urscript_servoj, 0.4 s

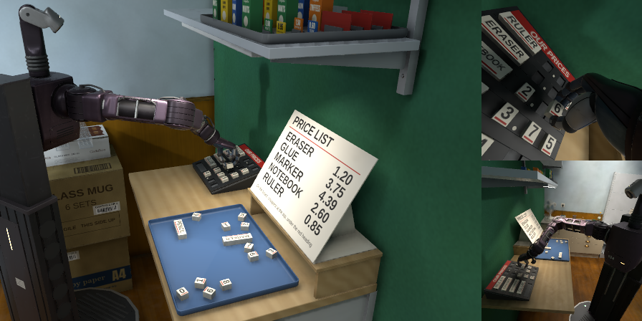R joints 87 74 -113 102 35 -65 88, 480 -448 91, -1 -18 -98, 77 -63 11, 21, tips 12 22 104, 20 56 105, 5 56 105, -8 35 48, -18 35 44. Torso joints 696. Base. Camera -801 -1221 758, 80 45 -40, 49 -87 1
servoj([1.5251, 1.2931, -1.9722, 1.7743, 0.6076, -1.1303, 1.5367])
rq_move(188)
set_thumb([0.012, 0.022, 0.104])
set_index([0.020, 0.056, 0.105])
set_middle([0.005, 0.056, 0.105])
set_ring([-0.008, 0.035, 0.048])
set_little([-0.018, 0.035, 0.044])
set_torso([0.696])
set_base([0.000, 0.000, 0.0000])

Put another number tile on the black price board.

servoj([1.4732, 1.2497, -1.9780, 1.7258, 0.5705, -1.1184, 1.6012])
rq_move(235)
set_thumb([0.013, 0.036, 0.100])
set_index([0.019, 0.049, 0.103])
set_middle([0.005, 0.050, 0.103])
set_base([0.000, 0.000, -0.0003])
